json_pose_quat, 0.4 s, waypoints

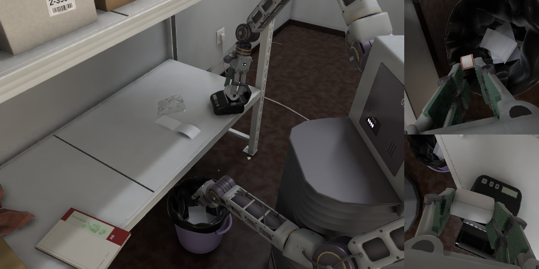R 393 -601 576, 21 17 -96, 24 -96 -12, 64. L 550 -212 338, 30 -55 -78, -63 50 -59, 20. Camera 580 620 1357, -3 -76 -65, -100 5 0
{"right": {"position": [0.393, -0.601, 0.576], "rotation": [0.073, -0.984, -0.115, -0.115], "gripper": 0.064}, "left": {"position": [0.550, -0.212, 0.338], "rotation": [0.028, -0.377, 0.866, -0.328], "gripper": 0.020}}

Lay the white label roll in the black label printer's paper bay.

{"right": {"position": [0.385, -0.651, 0.560], "rotation": [0.021, -0.994, -0.065, -0.086], "gripper": 0.053}, "left": {"rotation": [0.027, -0.378, 0.865, -0.328], "gripper": 0.060}}
